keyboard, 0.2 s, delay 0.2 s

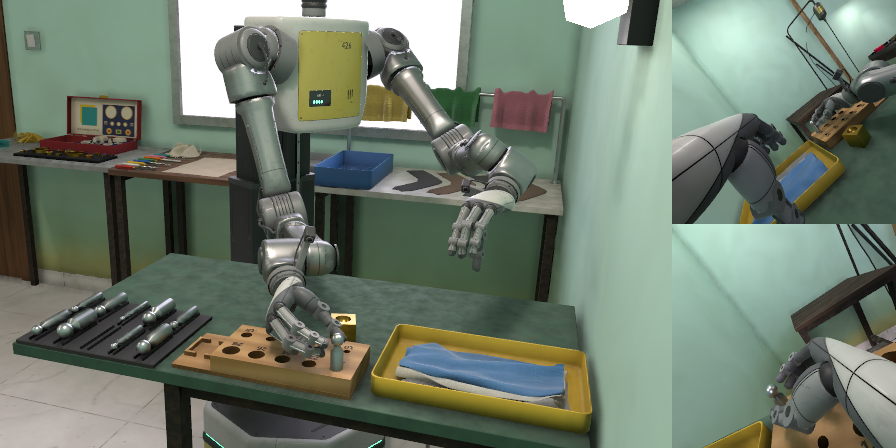R -1 446 908, 74 35 -58, -61 -2 -79, 32, tips 15 26 134, 25 75 136, 7 75 135, -11 44 71. L 243 375 1110, -26 87 -42, 44 49 75, 93, tips 10 4 133, 25 -106 136, 6 -106 136, -11 -107 132. Base. Camera 1303, 1 28 96, 100 -2 0

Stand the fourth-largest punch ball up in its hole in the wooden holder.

R> a28 r8 w17 i4 e2 j1
